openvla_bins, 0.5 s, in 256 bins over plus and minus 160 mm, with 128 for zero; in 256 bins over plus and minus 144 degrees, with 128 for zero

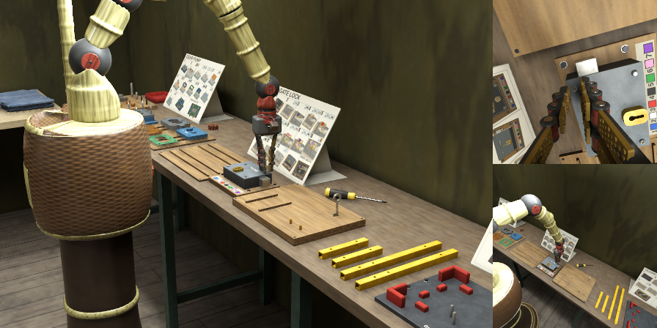R 70 7 2186, 1 94 33, -95 11 -29, 15. Base. Camera 801, -1 -94 -33

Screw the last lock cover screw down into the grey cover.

125 130 125 127 85 113 1 128 128 128
